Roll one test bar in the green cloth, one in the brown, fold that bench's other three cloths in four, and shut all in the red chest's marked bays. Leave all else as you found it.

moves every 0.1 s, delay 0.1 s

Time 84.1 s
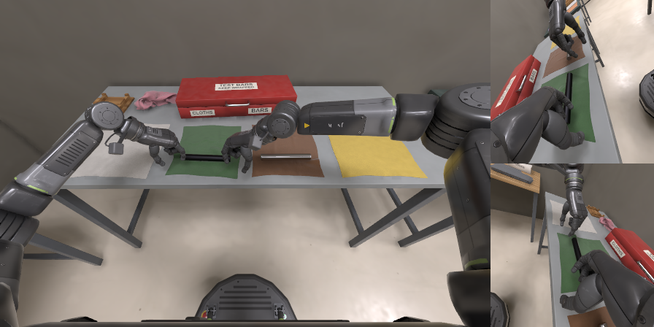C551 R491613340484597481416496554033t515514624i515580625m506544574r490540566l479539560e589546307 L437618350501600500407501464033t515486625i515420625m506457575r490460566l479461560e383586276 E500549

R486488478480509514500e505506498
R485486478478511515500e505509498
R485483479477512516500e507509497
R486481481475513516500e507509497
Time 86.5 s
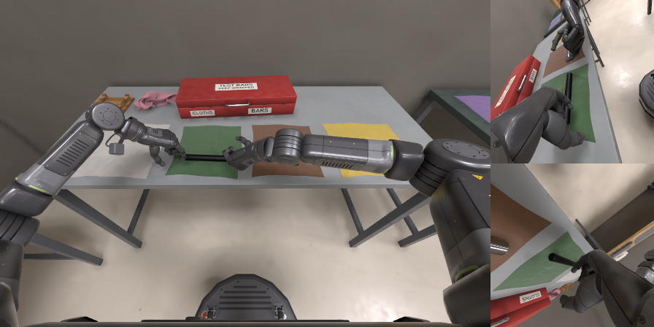C551 R489610357457527586439562450033t515514624i515580625m506544574r490540566l479539560e596569302 L437619351501600500407501464033t515486625i515420625m506457575r490460566l479461560e383586276 E500549

R501512502463529509500
R499508499466528508500
R498506496468526507500
R497504493469524506500
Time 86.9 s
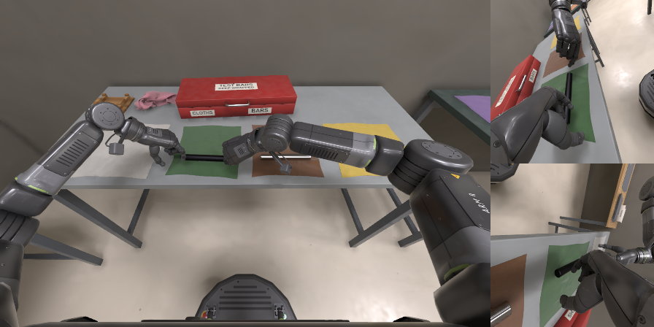C551 R491617357487569571413526459033t515514624i515580625m506544574r490540566l479539560e589572305 L437619350501600500407501464033t515486625i515420625m506457575r490460566l479461560e383586276 E500549

R496502491471522505500
R495500490474520505500e487507503
R495499489476518504500e488507502
R495498489478516503500e489505502
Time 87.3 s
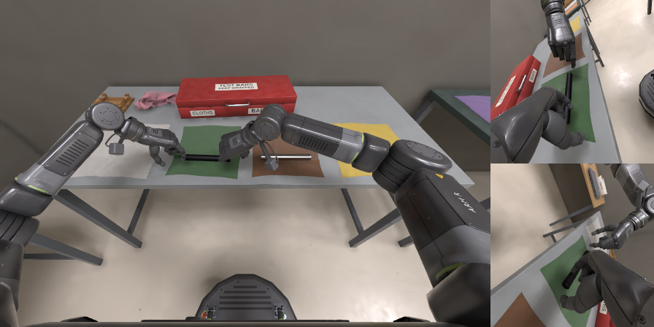C551 R489619352499592538402506482033t515514624i515580625m506544574r490540566l479539560e583574306 L437619350501600500407501464033t515486625i515420625m506457575r490460566l479461560e383586276 E500549

R495496491481514502500e490504502
R495496491483511502500
R497496492486509502500
R498497493489507501500
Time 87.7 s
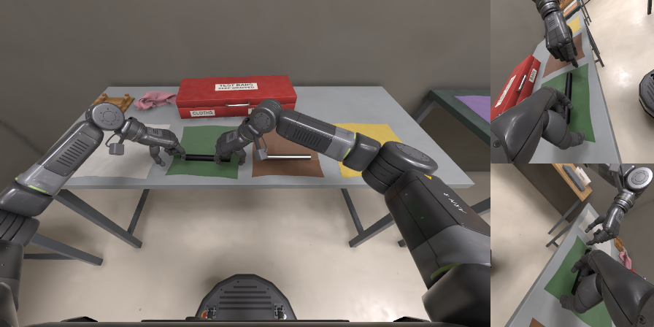C551 R487618347500599511400500501033t515514624i515580625m506544574r490540566l479539560e579576307 L437619350501600500407501464033t515486625i515420625m506457575r490460566l479461560e383586276 E500549

R498497494492505500500
R499497496495504500500
hold
hold
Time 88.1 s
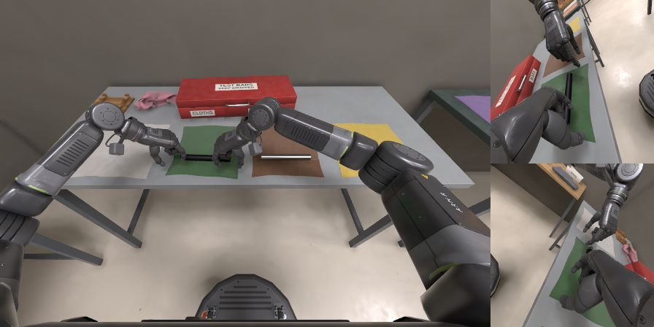C551 R486617345500600500400500508033t515514624i515580625m506544574r490540566l479539560e577576308 L437619350501600500407501464033t515486625i515420625m506457575r490460566l479461560e383586276 E500549

hold
hold
R500501499t500503500i500497500 L500500498500503500500t500497500i500503500
R499504499t500505500i500495500 L500502498500507500500t500495500i500505500
R498507500500499500500t500505500i500495500 L500505498500510501500t500495500i500505500
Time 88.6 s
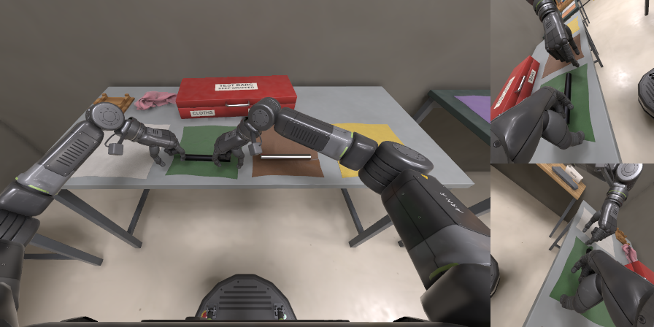C551 R485618345500600500400500508031t515515624i515578625m506544574r490540566l479539560e577576308 L437619350501600500406501467031t515485625i515422625m506457575r490460566l479461560e383586276 E500549

R498509500t500504500i500495500 L499508497500513501500t500495500i500505500
R497512500500499501500t500504500i500496500 L499509497500515500500t500496500i500504500
R498512500t500499500i500499500 L499509497500514500500t500496499i500504499
R499511499t500509499i501491499m500500499r500500499l500500499 L499509497500511501500t501485497i502515497m500500497r500500498l500500498
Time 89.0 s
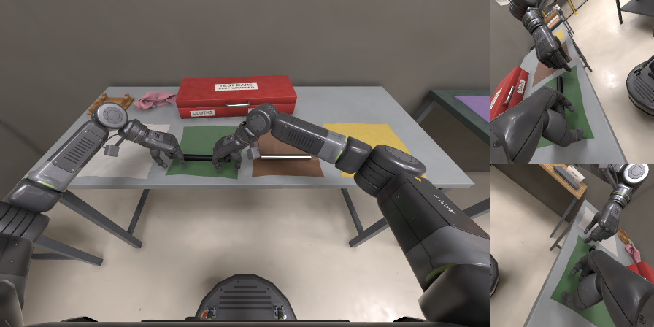C551 R484623345500600500400500507023t515520624i515573625m506544574r490540566l479539560e575579307 L436623350500600500401500486022t515479625i515428625m506457574r490460566l479461560e386587278 E500549

R499510499t500502500i500499500m500500501r499500500 L500509497500508500500t500497500i500503500m500500499r500500499l500500499
R500509499t500507499i500493499m500500499r500500499 L500508498500504500500t500491499i500508499m500500498r500500498l500500498
R501508499t500498500i500503500m500500501r500500501 L500508499t499507501i498492501m500500502r500500501l500500501
R501508499 L501508500
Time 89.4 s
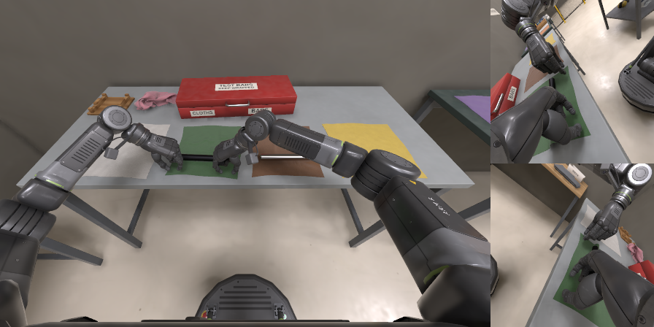C551 R483628345500600500400500507015t515525624i515567625m506543574r490540565l479539559e574581307 L436627349500600500400500496009t516470623i516437624m506457572r490460564l478461558e387588279 E500549

R500507499i500504501l500500501 L501507499i499493501
R500505499 L501504499
R501503499 L501502499
L501501499
